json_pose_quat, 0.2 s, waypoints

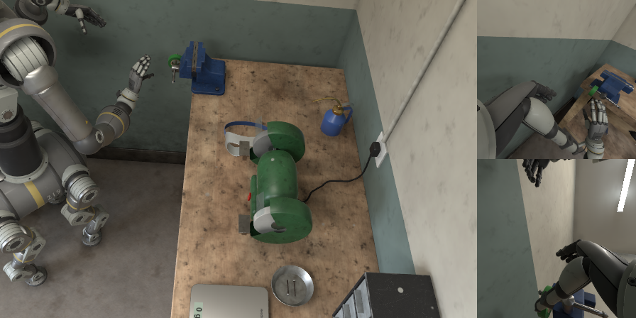R 563 -150 183, 99 3 14, -14 14 98, 81, tips 12 -9 104, 18 86 105, 3 87 105, -10 88 103, -23 84 88. L 456 25 309, 9 -80 -59, -95 -25 20, 81, tips 13 10 103, 18 -89 104, 3 -89 105, -11 -90 102, -24 -88 86. Camera -259 -1301 1478, 48 37 -80, 71 -70 10
{"right": {"position": [0.563, -0.150, 0.183], "rotation": [0.565, 0.420, 0.503, 0.502], "gripper": 0.081, "thumb": [0.012, -0.009, 0.104], "index": [0.018, 0.086, 0.105], "middle": [0.003, 0.087, 0.105], "ring": [-0.010, 0.088, 0.103], "little": [-0.023, 0.084, 0.088]}, "left": {"position": [0.456, 0.025, 0.309], "rotation": [0.340, 0.734, -0.507, 0.297], "gripper": 0.081, "thumb": [0.013, 0.010, 0.103], "index": [0.018, -0.089, 0.104], "middle": [0.003, -0.089, 0.105], "ring": [-0.011, -0.090, 0.102], "little": [-0.024, -0.088, 0.086]}}

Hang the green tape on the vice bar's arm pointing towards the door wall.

{"right": {"position": [0.524, -0.135, 0.183], "rotation": [0.566, 0.419, 0.502, 0.502], "index": [0.018, 0.088, 0.105], "little": [-0.024, 0.087, 0.086]}}
